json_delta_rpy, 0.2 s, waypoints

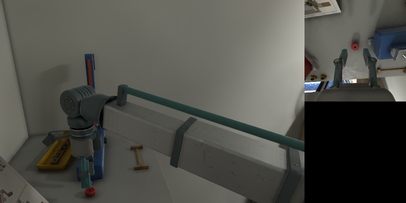R 646 -487 65, 0 0 -100, -8 -100 0, 45. Base. Camera 556 68 458, -17 -94 -30, -98 18 -1

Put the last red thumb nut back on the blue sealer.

{"arm": {"position": {"x": -1.0, "y": 0.2, "z": -17.0}, "rotation": {"roll": 0.0, "pitch": 0.0, "yaw": -0.1}}, "base": {"forward": -0.2, "left": 0.0, "turn_left": 0.0}}
